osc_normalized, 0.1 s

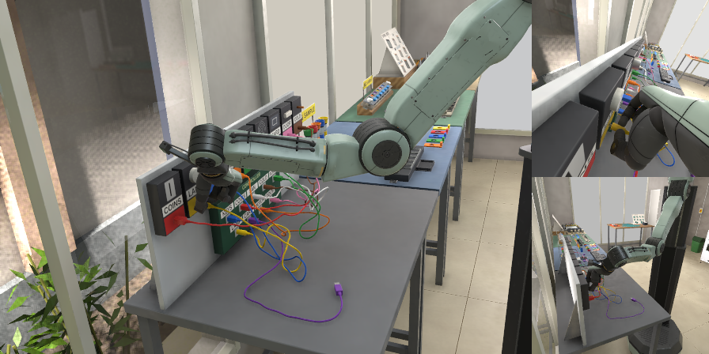R 660 -320 1057, 28 -27 -92, -69 -72 0, 0, tips 23 42 128, 25 67 131, 8 54 75, -14 52 67. Base. Camera 825 767 1550, -26 -89 -36, -95 31 -8

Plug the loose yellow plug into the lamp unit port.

[0.009, -0.007, 0.007, -0.001, 0.000, -0.012, 1.00, 0.000, 0.000, 0.000, 0.000, 0.000, 0.000, 0.000, 0.000, 0.000, 0.000, 0.000, 0.000, 0.000, 0.000, 0.000]
